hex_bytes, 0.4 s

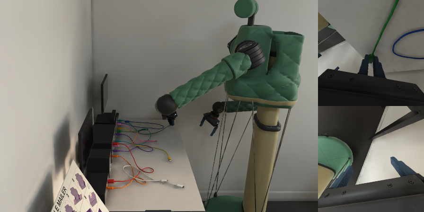R 404 894 2239, -31 93 19, -61 -34 72, 110. L 133 847 2219, 26 90 35, -81 1 59, 14. Base. Camera 889, 1 31 95, 100 -4 0

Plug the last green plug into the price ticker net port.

80080080080080080000088095A37B6217FC42AFFF800800800
